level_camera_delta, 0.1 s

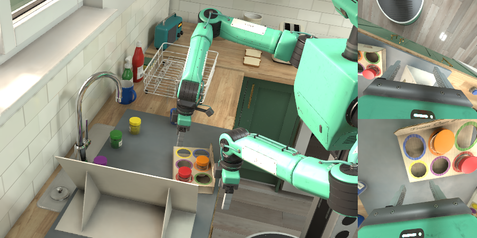R 92 945 1308, -7 100 0, 1 0 -100, 65. L 228 907 969, -1 100 0, 2 0 -100, 90. Base. Camera 1071, 5 55 83, 100 -9 0

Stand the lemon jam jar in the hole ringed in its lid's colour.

R460498535500501504500 L500500500 B500500500
